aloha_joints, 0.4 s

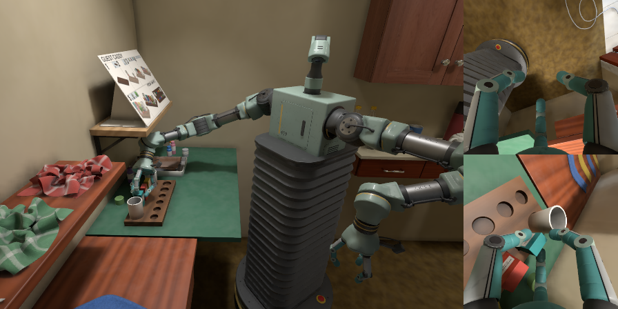R joints 51 46 -48 64 119 -66 21, 647 -305 893, 44 60 -67, 90 -26 36, 34, tips 0 -26 147, 21 12 147, -22 13 147. L joints 25 97 -53 138 95 -79 -50, 245 416 905, 0 0 -100, 50 87 0, 60, tips 0 38 146, 33 -19 146, -33 -19 146. Torso joints 410. Base. Camera 857 648 1511, -52 -74 -43, -82 57 4
[0.431, 1.685, -0.920, 2.409, 1.658, -1.383, -0.872, 0.42, 0.000, 0.038, 0.146, 0.033, -0.019, 0.146, -0.033, -0.019, 0.146, 0.885, 0.798, -0.844, 1.111, 2.080, -1.156, 0.369, 0.24, 0.000, -0.026, 0.147, 0.021, 0.012, 0.147, -0.022, 0.013, 0.147, 0.410, 0.000, 0.000, 0.000]

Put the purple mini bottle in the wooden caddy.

[0.431, 1.686, -0.920, 2.409, 1.658, -1.383, -0.872, 0.42, 0.000, 0.038, 0.146, 0.033, -0.019, 0.146, -0.033, -0.019, 0.146, 0.848, 0.827, -0.785, 1.160, 2.132, -1.121, 0.324, 0.25, 0.000, -0.026, 0.147, 0.022, 0.013, 0.147, -0.022, 0.013, 0.147, 0.410, 0.000, 0.000, 0.000]
